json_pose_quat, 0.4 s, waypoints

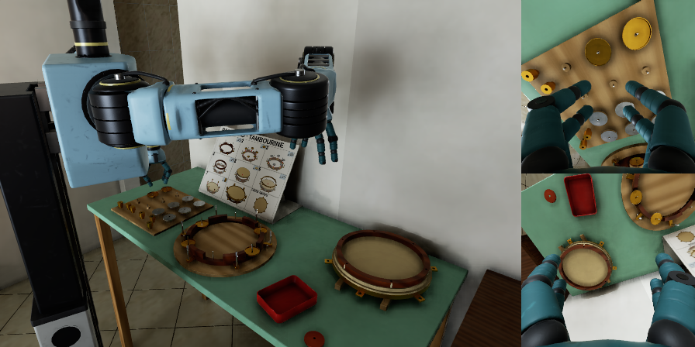R 521 -125 364, 0 0 -100, 0 100 0, 112, tips 19 -66 131, 19 66 131, -19 66 131, -19 -66 131. L 229 493 100, 0 -1 -100, 100 -4 0, 41, tips 18 29 131, 19 -28 131, -19 -28 131, -19 28 131. Base. Camera 8 -817 651, 43 82 -38, 89 -46 0
{"right": {"position": [0.521, -0.125, 0.364], "rotation": [0.001, 0.000, -1.000, 0.001], "gripper": 0.112, "thumb": [0.019, -0.066, 0.131], "index": [0.019, 0.066, 0.131], "middle": [-0.019, 0.066, 0.131], "ring": [-0.019, -0.066, 0.131]}, "left": {"position": [0.229, 0.493, 0.100], "rotation": [0.004, 0.721, 0.693, -0.004], "gripper": 0.041, "thumb": [0.018, 0.029, 0.131], "index": [0.019, -0.028, 0.131], "middle": [-0.019, -0.028, 0.131], "ring": [-0.019, 0.028, 0.131]}, "base": [0.000, 0.000, 0.000]}

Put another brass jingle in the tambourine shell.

{"right": {"position": [0.522, -0.125, 0.364]}, "left": {"position": [0.213, 0.544, 0.057], "rotation": [0.000, 0.674, 0.738, 0.000], "thumb": [0.019, 0.028, 0.131], "index": [0.019, -0.029, 0.131]}}
